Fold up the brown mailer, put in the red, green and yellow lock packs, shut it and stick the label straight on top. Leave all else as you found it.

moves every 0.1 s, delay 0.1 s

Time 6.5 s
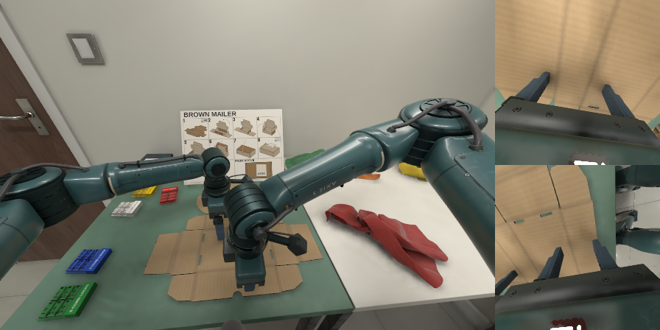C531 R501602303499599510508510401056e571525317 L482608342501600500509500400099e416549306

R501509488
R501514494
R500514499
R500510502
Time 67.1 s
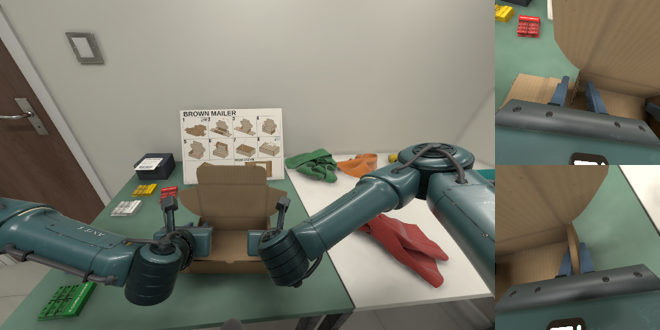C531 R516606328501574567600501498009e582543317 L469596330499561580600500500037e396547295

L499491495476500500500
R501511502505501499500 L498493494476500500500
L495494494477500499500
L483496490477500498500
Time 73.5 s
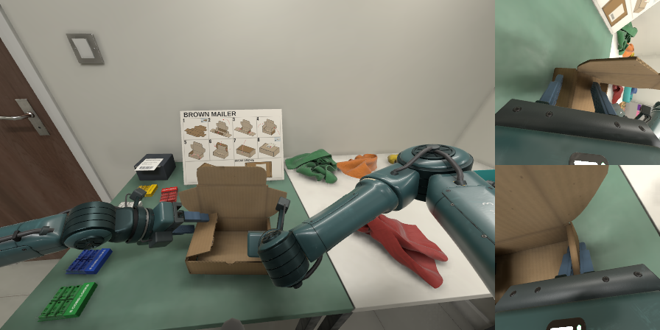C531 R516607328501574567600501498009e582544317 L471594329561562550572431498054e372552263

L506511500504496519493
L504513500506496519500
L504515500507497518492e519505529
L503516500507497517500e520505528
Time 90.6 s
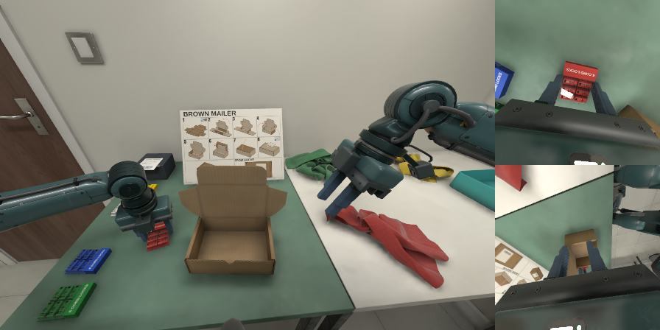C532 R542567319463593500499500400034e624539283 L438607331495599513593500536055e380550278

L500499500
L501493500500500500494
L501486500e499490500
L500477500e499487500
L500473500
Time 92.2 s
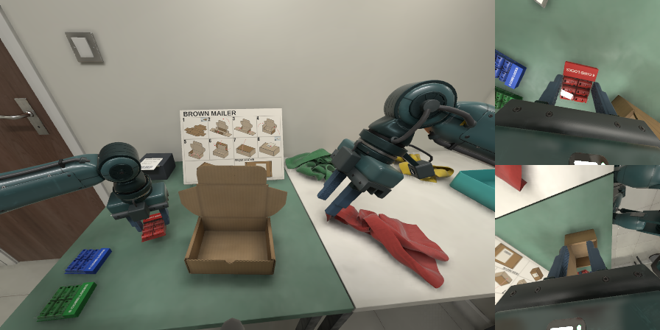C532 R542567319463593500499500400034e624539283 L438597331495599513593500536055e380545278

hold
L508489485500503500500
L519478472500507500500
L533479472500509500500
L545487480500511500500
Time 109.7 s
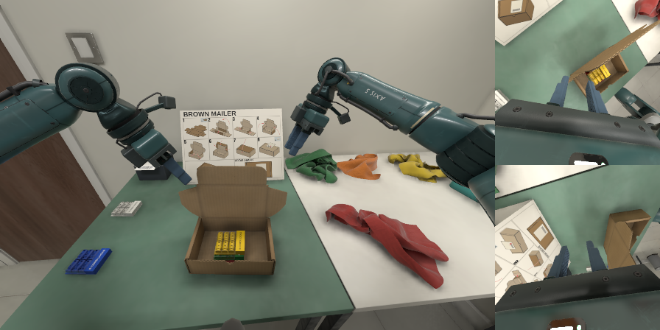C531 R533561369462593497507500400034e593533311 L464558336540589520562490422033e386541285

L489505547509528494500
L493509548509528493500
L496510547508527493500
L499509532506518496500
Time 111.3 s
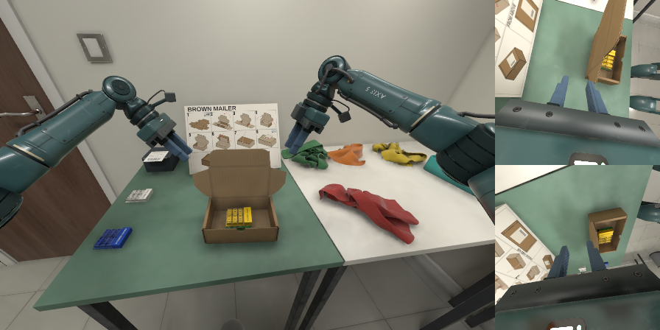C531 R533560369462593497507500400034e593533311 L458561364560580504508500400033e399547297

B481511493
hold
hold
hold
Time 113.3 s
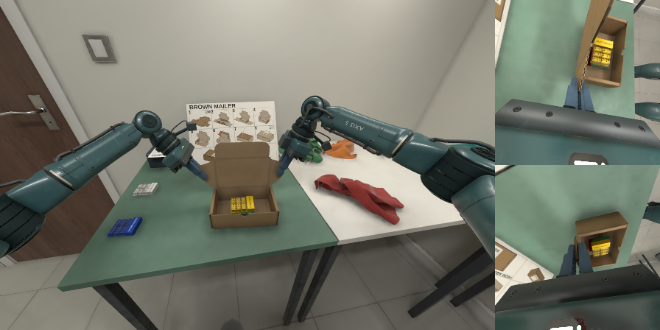C532 R527581369462593498506500400007e593543312 L468580365560580504507500400002e401557298

R500500496500519500500 L501500494500481500500e481500486
R500499494500526500500 L502500492500475500500e479496485
R499500493500530500500 L503500492499471500500e481496485
R497500493500532500500 L504500492499469500500
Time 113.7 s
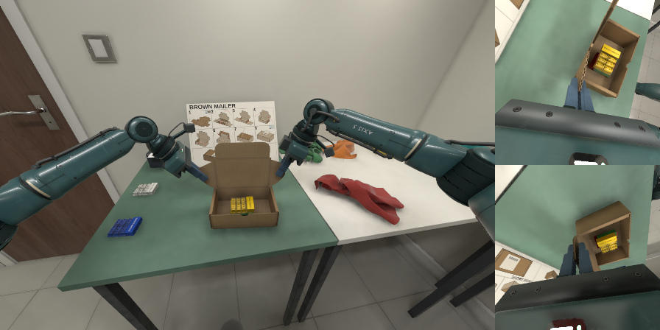C531 R527581367463593509475500403007e598542310 L469580362556579522536501407002e395557293

R496500493500533500500 L505500492499468500500
R495500493500534500500 L507500492499468500500
R494500494500534500500 L508500493500467500500
R493501495501534500500 L509500494500468500500
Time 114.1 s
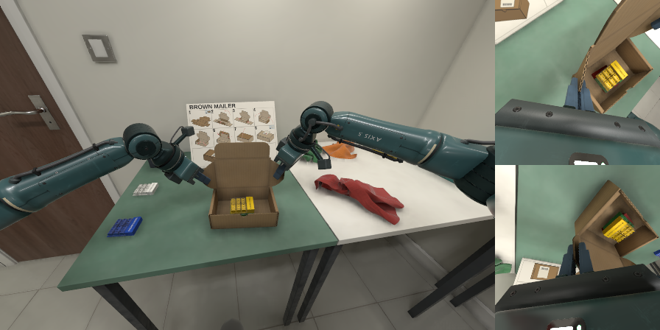C531 R525581364473593526432500426008e601540307 L471580359540579546575500434002e390555289

R493501495502534501500e492490504 L509500494501468500500
R493501495503533501500 L510501495503469500500
R493501495504532501500 L510502496504470500500
R492502496506530503500 L510502497506472499500
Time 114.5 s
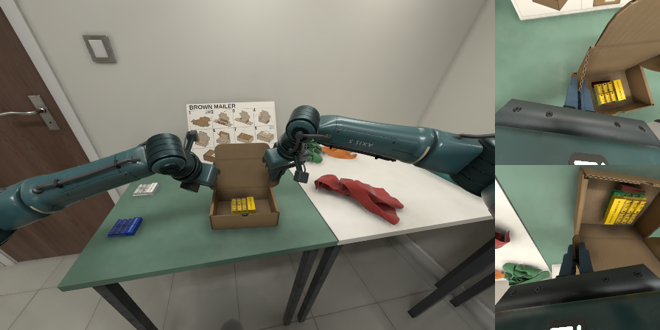C531 R522581361487591539406501467007e598536309 L474581356515577562597501475002e396554295

R493503496509527503500 L509503496509474499500
R495504494513522503500 L507505495513479499500
R496506493517516504500 L505507494517484499500
R498509493521510504500 L504510494521491499500e510512503
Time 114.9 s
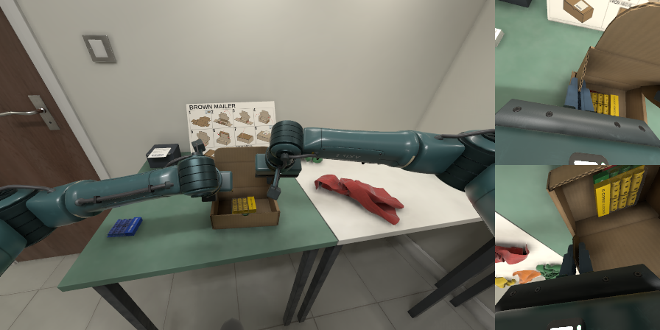C532 R520583359500583555400498503007e593535311 L477582354493566575599499510002e407556301

R500510493523505503500 L503511493524496501500e504514500
R500510493522502502500 L501512493524499502500e502516498
R500508495518500502500 L501511495521500501500e504514498
R500505497510499501500 L501507497513500501500
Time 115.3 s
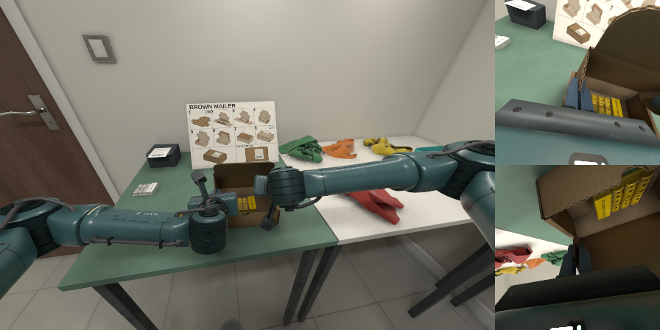C531 R519587356501562578401492507007e593540312 L478586352488536592599495515002e409562302

hold
L500502500
hold
hold
hold
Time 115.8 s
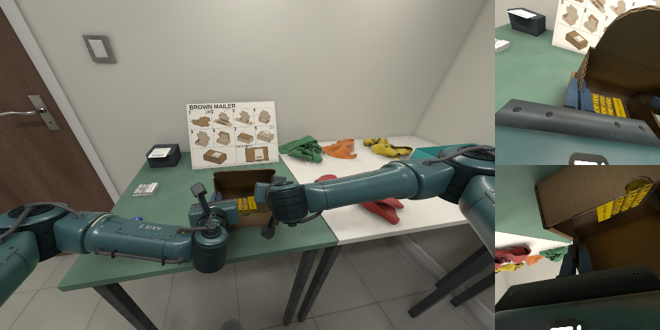C531 R520588355500558582401491506007e593542312 L478588351487529595599494515002e410564301

R499499500
hold
R500499500
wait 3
R500498496500497498513
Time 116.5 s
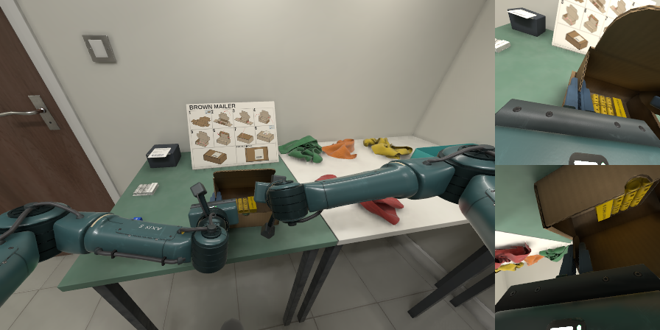C531 R520588355500558582401491506007e593542312 L478588351488529595599494515002e410565301

R500495490500495496500
R501490481500495496500 L498501500499504504500
R503484476499494495500e506486495 L496501500499508507500
R510479478495485490500e522477483 L496501500499506505500
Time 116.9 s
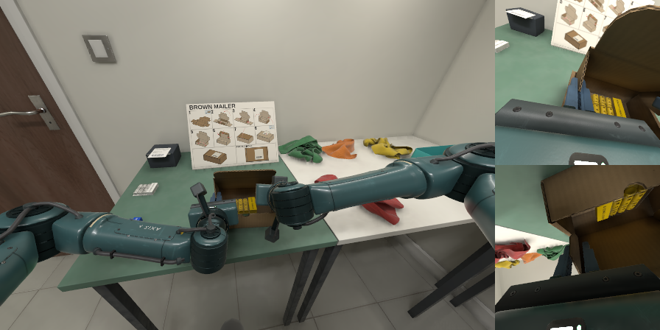C532 R520585351498558582400495501020e595540311 L478587351490529595599495512002e409564301

R517477484491476484526
R518475490488472481500
R513473494488471481500
R507470501488470481500
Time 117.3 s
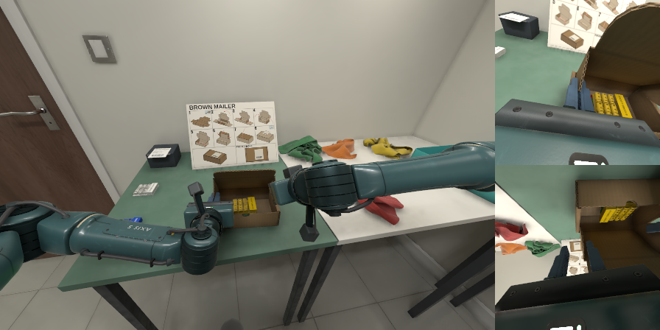C531 R526575343487568572406514470038e607530301 L478588351494529596600500507002e406562300

R502469507488470481500
R497469510488470480500
R492472510488470480500
R485478511487469481500e468480517
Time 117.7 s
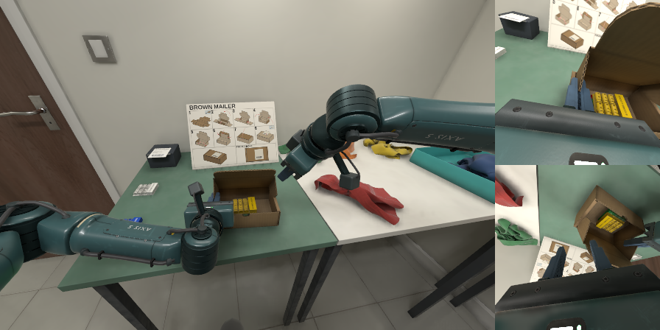C531 R527562346481583552434528430046e609522296 L478588351494529595600500506002e406562300

R480485513488469481500
R474491515489470481500
R469497515489472481500
R463505510491477485500
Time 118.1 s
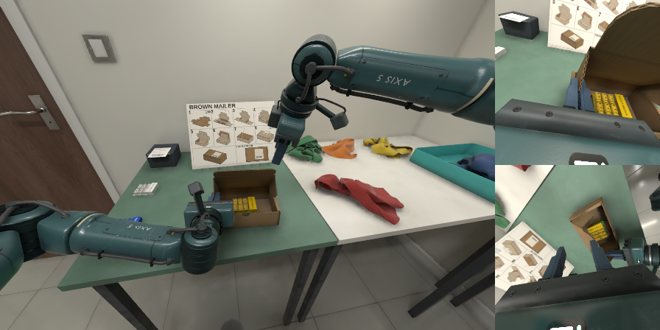C531 R519554352488595528480526405046e592515305 L478587351494529595600500507002e406562300

R461514504495484490500
R476521494500492495500
R493523486503498499500
R502523486
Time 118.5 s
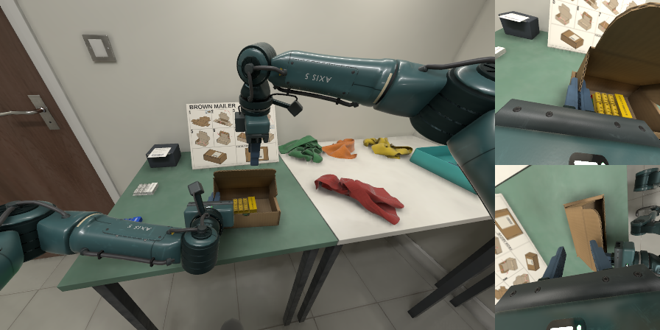C532 R505559353499598518509518402046e573515312 L478587351494529596600500506002e406562300

R502524491501501500497
R501527498
R501528502501500500494
R500525505 L501501500
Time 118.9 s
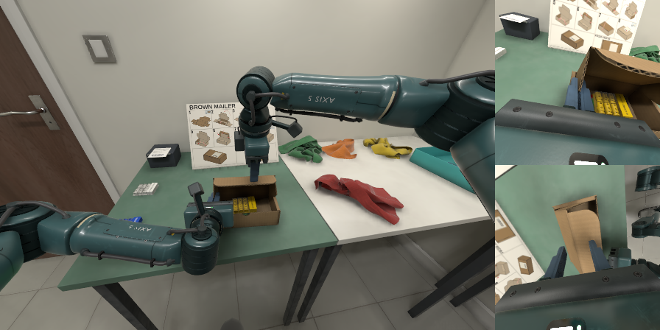C531 R505568349499598520508520402043e576518313 L477587351493528596600500507002e406562300

R500520508501501500492
R500516510
R500514510e497504502
R500511508e499502501
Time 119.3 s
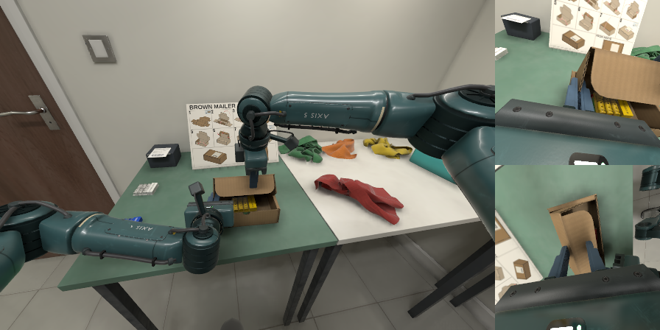C531 R505575351499598521508521403032e576521314 L477588351492529596600501508002e407562300

hold
hold
hold
R501503502500500500497 L501500498500502500516
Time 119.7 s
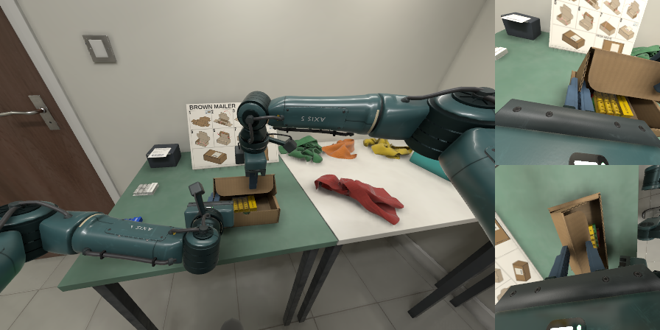C531 R505578352499598521508521403031e576521314 L477588351492529595600501508002e407562300

R501503502500500500496 L501499496499503500500
R501503501 L500496487499503501500
L500493479
R501503501 L501492473500501500500e501498501
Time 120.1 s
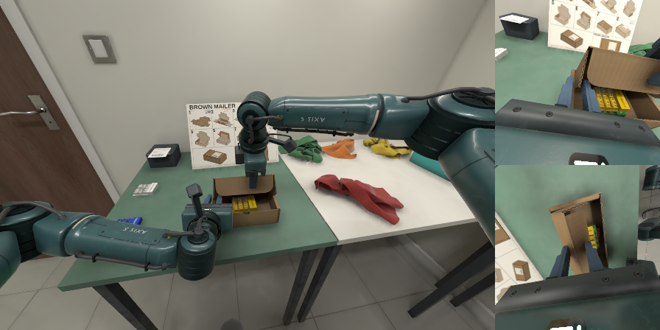C531 R505578352498598521509521403029e576522314 L477587347495529596600502505018e405562300

R501504500501501501500 L500491473500500500514e504499502
R501509497509501501500 L490493481500494500500e503501502
R502514493517501501500 L479496491500489500500e500501500
R502513493516501501500 L477497498500488500500
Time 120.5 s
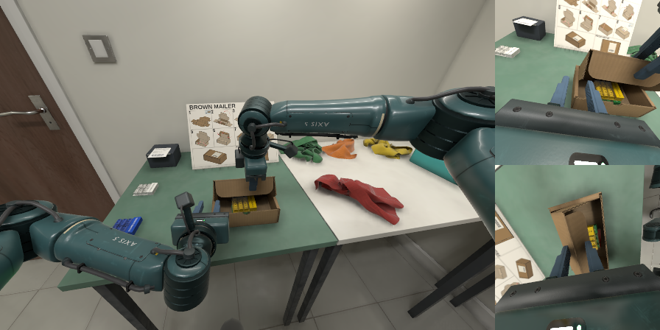C531 R505579351498595530508530405029e577521314 L475583337490529595600502510032e406562300

R502510496511500501500 L480497502500489500500e499487503
R501508498508500501500 L483497503500491500500e505460509
R501508498507501501500e501501500 L483496503500491500500e512435512
R502508498507501501500 L479495504500489500500e512442507
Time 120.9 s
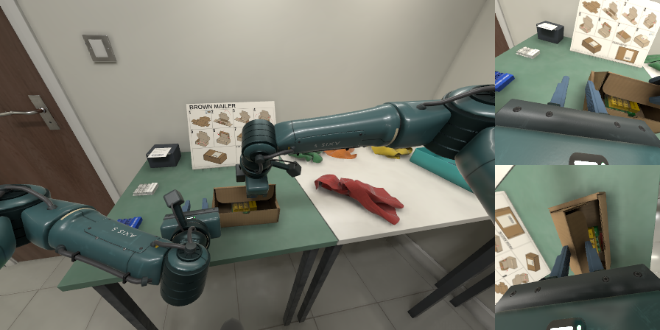C531 R505583349496589546508546411029e580520313 L466582338477529593597502524032e406554301

R502509497507500501500 L474497514498495507500e495461495
R502511496506500501506 L468501529494506518500e473470481
R501511495499501500500 L463502539491512524500e466472473
R501509495490501499513 L463502542491514526500e465483471
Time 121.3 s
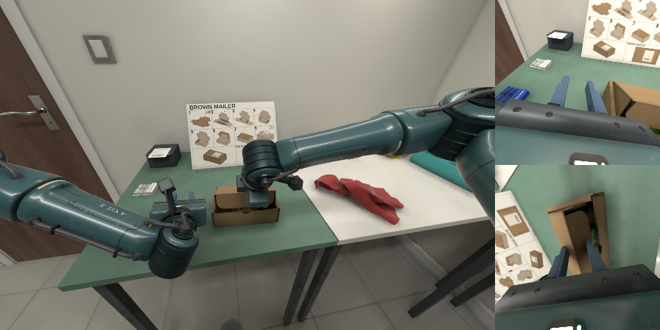C531 R505587346496585552507553415037e580521313 L452581349472529592594525521032e400531296

R501506494484500499500 L463502542491515527500e464499470
R501504492480500499505 L463503542491515527500e464511470
R501503492482500499500 L462502542491515527500e472515474
R500502495487500499500 L463502542492514527500e480509480
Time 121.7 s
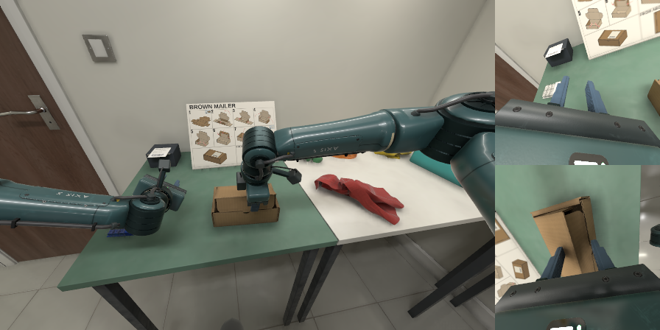C531 R505588344497595533508533406051e580523313 L438582365479531593582557500032e389532287

R500501497493500500500 L463502542492514527500e487505486
R500501499497500500500 L463502542491515527500e492504491
L462503542491515527500e498502498
L463503542492515527500e503500504
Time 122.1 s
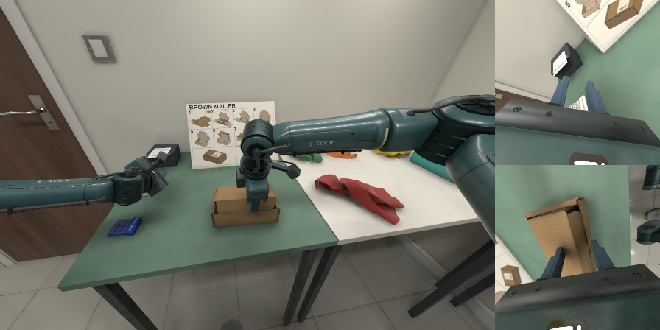C531 R505588343498597524508525403051e579524314 L422583383485535592551583476032e383535281

L463502543492515527500e508499510
L463502542491514526500e513500516
L473501531494510520500e512500514
L489501514497505509500e506501507
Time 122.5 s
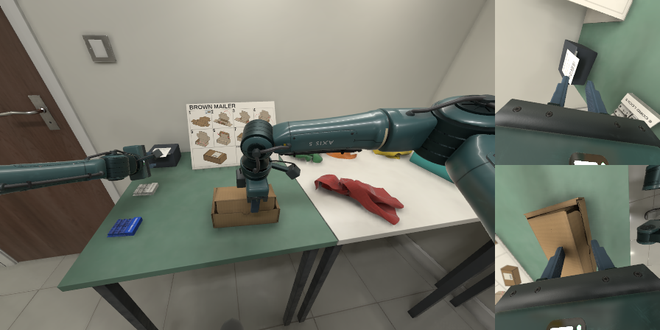C531 R505588343498597524508525403050e579524314 L405583401489541590510591460032e386534284

L499501503e502500502
L501501500500500500500
hold
hold
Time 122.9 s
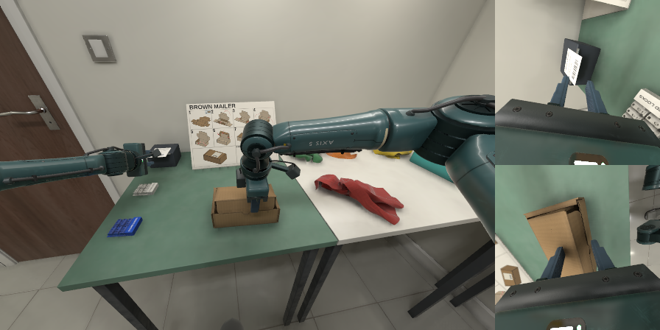C531 R505588343498597524508524403051e579524314 L404583403490542590505591458032e387534286

R500502499498500500503 L501501503500500500497
R501506497493499499500 L498505513
R501511494487498499507 L496509523
R501514494485498499500 L495509526
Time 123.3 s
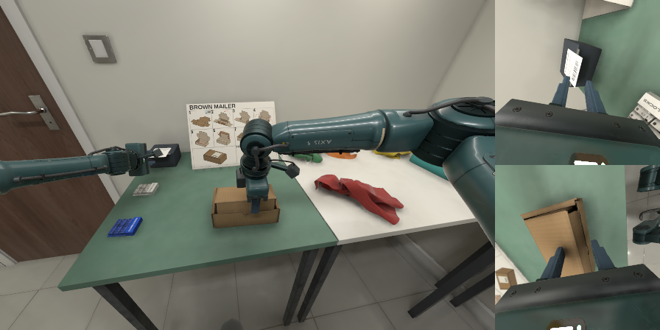C531 R506589342498598518509518402051e579524315 L404585406490542590505591458029e389535288

R501514496485499499500 L497506523500501500491e517511517
R501514498490500499500 L498503517
R501513500495500499500 L498501511500500500479
R501509500 L499499506
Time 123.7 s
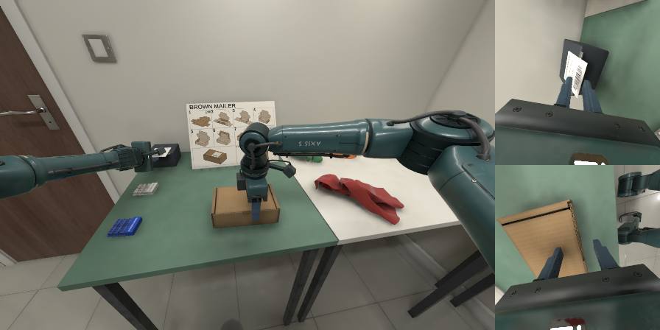C532 R506595341500600501511501401058e577529316 L402587415490542590505591458016e396539295

hold
hold
R501504500
R501493500 L500502500
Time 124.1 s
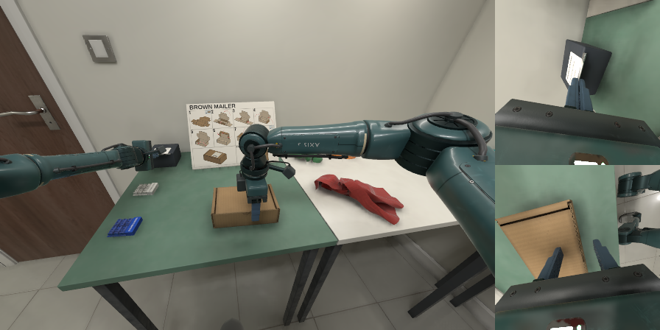C531 R506595341500600501511501401058e576530317 L402586416490542590505591458000e398539296

R500481502498500500462
R499471513
R499470523 L500501500
R499471528 L500498499
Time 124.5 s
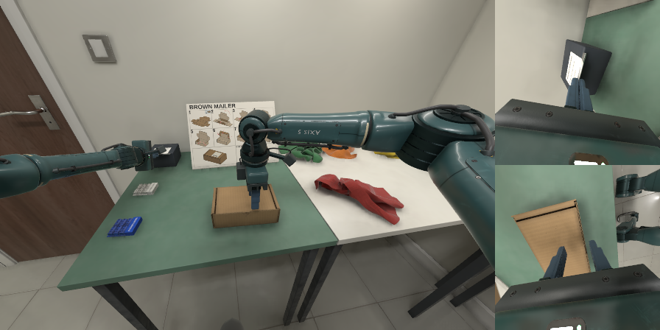C531 R506586344500600500511500401039e576527316 L402586416490542590505591458000e398539296

R498471529 L500494497e495498496
R498471528 L501486492e489496491
R498474526 L501481487
R499484517 L503478481
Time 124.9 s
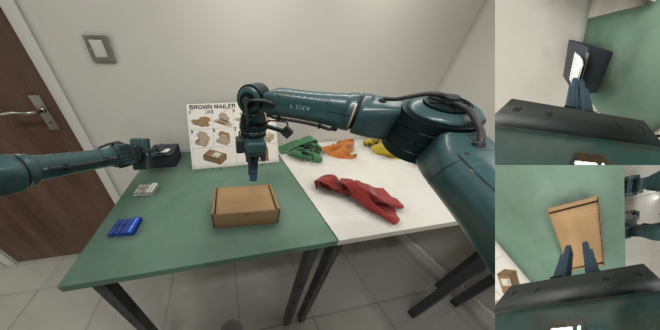C531 R505574357500600499511499401020e569524316 L402583414490542590505591458000e395538294

L507478474
L524486470
L542494470
L551500471e498497497
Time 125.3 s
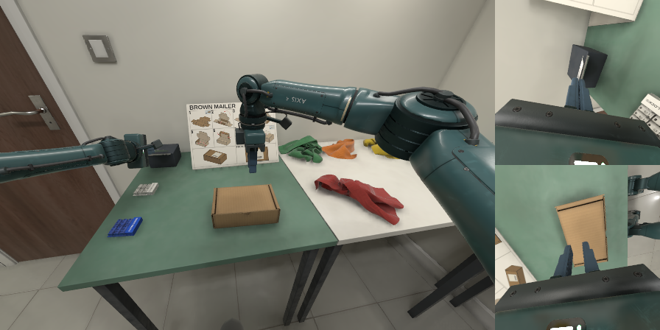C531 R505571360500600500511500401020e566523316 L410576402490542590505591458000e388533286

L552502471e503496502
L554503471
L554503471
L553503472
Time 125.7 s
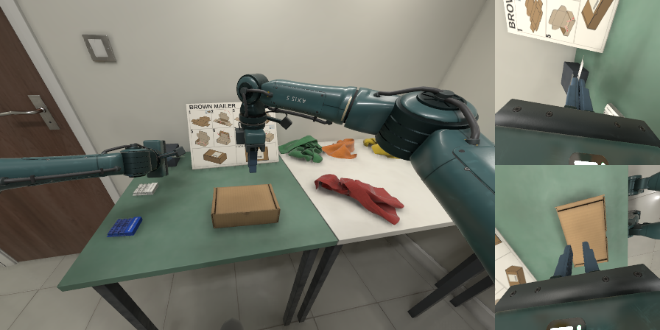C532 R505571360500600500511500401020e566523316 L432576389490542590505591458000e388532286

L553502472e519496517
L553501472e523494519
L552500472e526495520
L552501471e532497522
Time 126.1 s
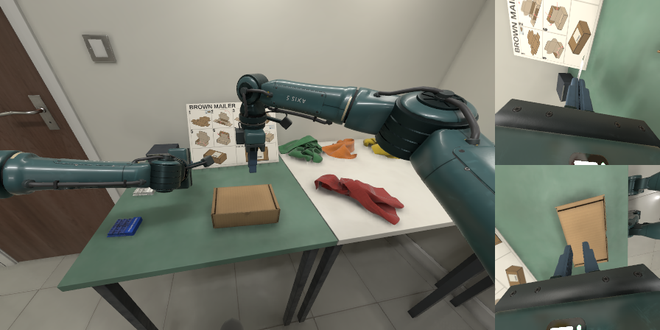C531 R505571360500600500511500401020e566523316 L455576377490542590505591458000e395531292

L552500471e536497522
L553500471e540498522
L553500472e544500521
L553500472500499500500e547500519
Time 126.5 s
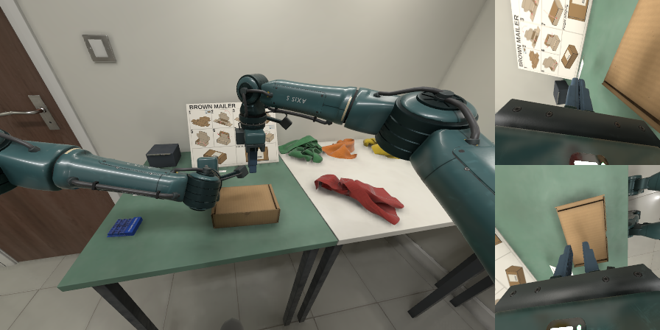C532 R505571360500600500511500401020e566523316 L478576364490542590505591458000e410530302

L553500472e553497516
L553502473e555497512
L549504475e553501508
L530504484e532504504
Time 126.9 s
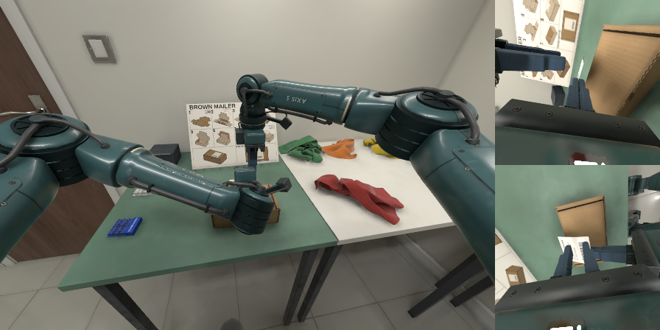C531 R505571360500600500511500401020e566522316 L501577352489542590505591458000e432529309

L510501495
hold
hold
L500500500
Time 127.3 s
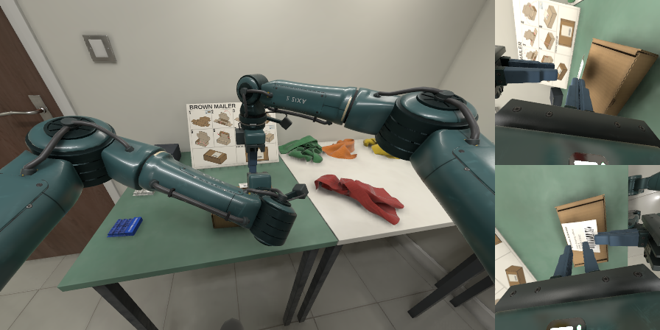C532 R505572360500600500511500401020e566523316 L506578349489542590505591458000e441530310

hold
R498506500500501500500 L498503500500501500500
R494518501500502500500 L494508501500503500500
R493527501500502500500 L493511501
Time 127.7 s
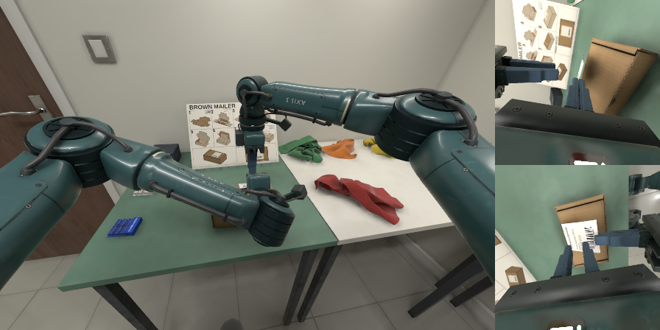C531 R504573360500600500510500400020e566523317 L505579349490542590505591458000e440530310

R496529500 L495512500500501500500
R499528500 L499512499
R500525500 L500512497
R500521500 L501513496
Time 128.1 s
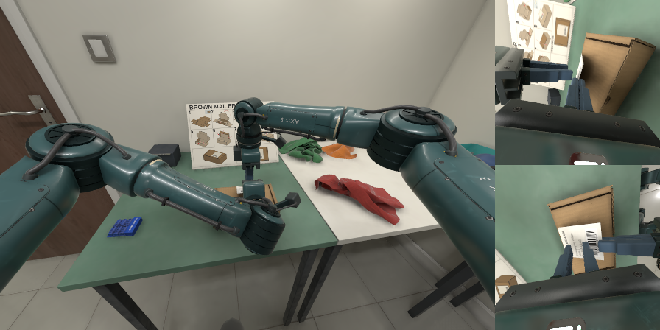C531 R503586360500600500508500400020e565529318 L503584349492542590504591458000e438533310

R500517500e500504501 L501515495
R501514500 L500512496
R500513500
R500511500 L500500500500500500512
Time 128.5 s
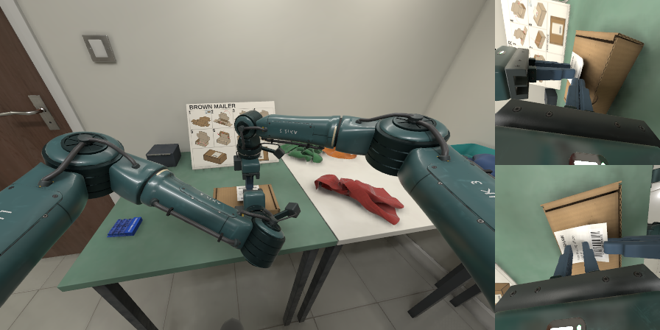C532 R503593359500600500508500400020e565531319 L504589347492542590504591458000e440536311

R500505501 L500496501
L501494497
L502497487
L501497477
